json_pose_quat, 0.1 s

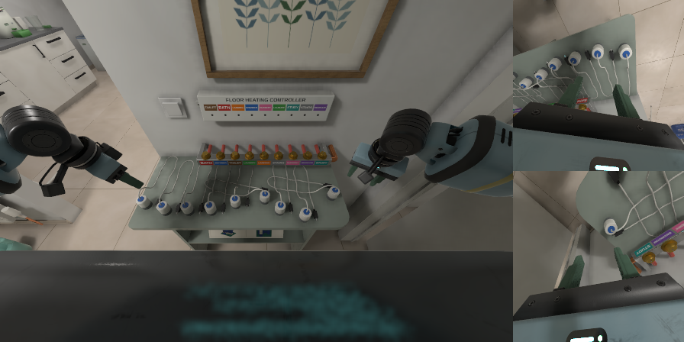R 427 -324 186, 20 -14 -97, 54 84 0, 56. L 397 358 214, 21 -13 -97, 50 86 0, 56. Base. Head 0 51. Camera 108 0 604, 63 0 -77, 0 -100 0
{"right": {"position": [0.427, -0.324, 0.186], "rotation": [0.118, 0.279, 0.952, -0.037], "gripper": 0.056}, "left": {"position": [0.397, 0.358, 0.214], "rotation": [0.119, 0.258, 0.958, -0.034], "gripper": 0.056}, "base": [0.000, 0.000, 0.000], "head": [0.000, 0.883]}

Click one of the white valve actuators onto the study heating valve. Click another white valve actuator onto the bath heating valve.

{"right": {"position": [0.451, -0.314, 0.149], "rotation": [0.115, 0.444, 0.887, -0.059]}, "left": {"position": [0.404, 0.370, 0.195], "rotation": [0.116, 0.417, 0.900, -0.053]}, "head": [-0.001, 0.881]}
